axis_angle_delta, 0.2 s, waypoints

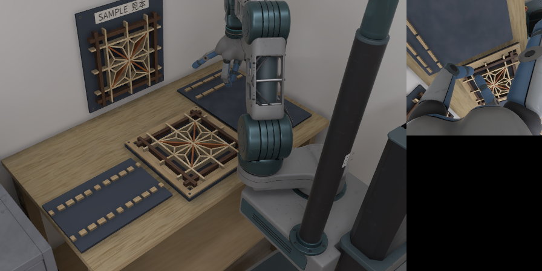R 488 -49 975, -1 0 -100, -45 89 1, 9, tips 0 -14 158, 129 0 133, 0 14 158, -126 0 136. Base. Camera -408 785 1759, 59 -49 -64, -60 -80 5

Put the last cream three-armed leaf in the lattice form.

position: 1.2 -1.6 0.4; rotation: 0.09 -0.84 -0.53 0.8; gripper: 0.9; thumb: 0.0 0.1 0.0; index: 0.0 0.0 0.0; middle: 0.0 0.0 0.0; ring: 0.0 0.0 0.0
base: 0.0 0.0 0.0
